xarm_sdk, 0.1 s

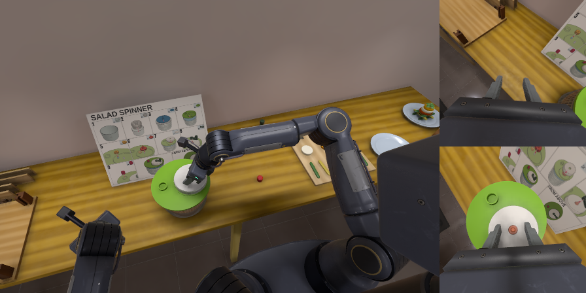R 449 216 160, 25 43 -86, 86 -50 0, 51. L 324 515 186, 50 42 -76, 64 -77 0, 45. Base. Camera -1 212 840, 62 -15 -77, -26 -97 -2
right.set_servo_cartesian([449.4, 215.9, 159.9, 180.0, -30.2, 59.9])
right.set_gripper_position(390)
left.set_servo_cartesian([324.1, 515.1, 186.4, 179.9, -40.3, 40.1])
left.set_gripper_position(347)
base.move(0.0, 0.0, 0.0)

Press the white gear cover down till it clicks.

right.set_servo_cartesian([451.0, 214.7, 134.2, 179.9, -28.1, 59.9])
left.set_servo_cartesian([325.0, 515.6, 186.4, 179.9, -40.2, 40.1])
